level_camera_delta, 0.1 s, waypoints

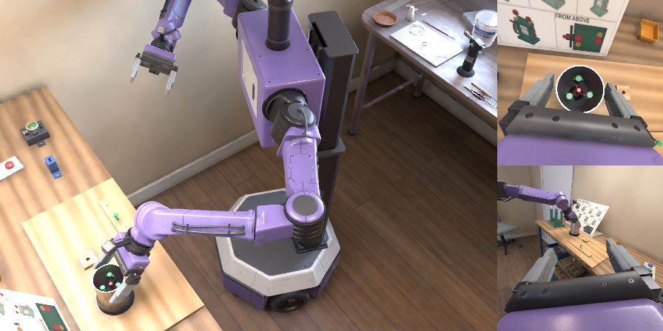R -267 1073 1199, -13 7 -99, -93 -35 10, 94. L -319 1198 638, -58 75 -33, -51 -1 86, 94. Base. Camera 2181, 1 77 64, 100 -1 0

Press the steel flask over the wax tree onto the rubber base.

R500500500 L513476507500500500500
